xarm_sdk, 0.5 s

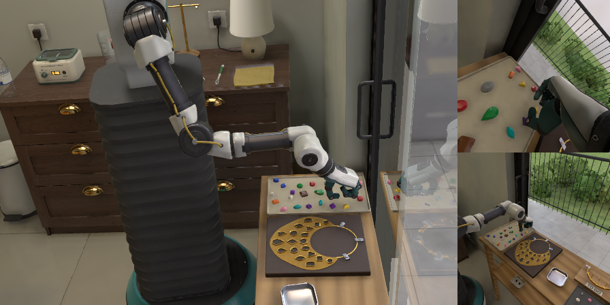R 507 -399 24, 0 0 -100, 100 6 0, 8, tips 18 30 106, 18 64 107, 7 44 74, -10 40 66, -21 39 60. Base. Camera 147 -1714 1086, 3 84 -54, 99 -10 -10
arm.set_servo_cartesian([507.2, -399.2, 23.6, -179.8, -0.1, 93.3])
arm.set_gripper_position(74)
arm.move_thumb(17.6, 30.4, 106.2)
arm.move_index(17.8, 64.0, 107.3)
arm.move_middle(6.6, 43.7, 74.5)
arm.move_ring(-9.6, 40.3, 66.2)
arm.move_little(-21.3, 39.0, 59.8)
base.move(0.0, 0.0, 0.0)

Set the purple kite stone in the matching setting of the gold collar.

arm.set_servo_cartesian([511.1, -421.0, 23.8, -179.9, 0.0, 93.3])
arm.set_gripper_position(79)
arm.move_thumb(17.5, 29.8, 106.5)
arm.move_middle(6.6, 43.7, 74.6)
arm.move_ring(-9.6, 40.3, 65.5)
arm.move_little(-21.5, 39.0, 59.2)
base.move(-0.1, -0.1, 0.0)
